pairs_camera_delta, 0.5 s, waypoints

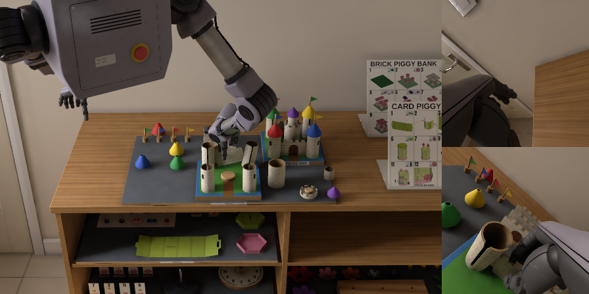R 10 27 2215, 2 88 47, -10 -47 88, 11, tips 15 32 124, 22 59 125, 5 58 125, -12 41 58, -28 39 53. L -513 -132 2286, 1 86 52, 51 44 -74, 96, tips 15 12 123, 26 -105 124, 5 -106 125, -16 -106 122, -40 -102 103. Base. Camera 1251, -1 -86 -52

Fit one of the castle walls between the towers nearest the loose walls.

R: position x=-2 y=-5 z=-3 rotation rx=+1.0 ry=+3.5 rz=-4.9 grip=+6 thumb thumb_x=+0 thumb_y=-1 thumb_z=+0 index index_x=+0 index_y=+4 index_z=+0 middle middle_x=+0 middle_y=+5 middle_z=+0 ring ring_x=+0 ring_y=-1 ring_z=+8 little little_x=+0 little_y=-2 little_z=+7 | L: position x=+0 y=+0 z=+0 | base forward=+0 left=+0 turn_left=+0.0
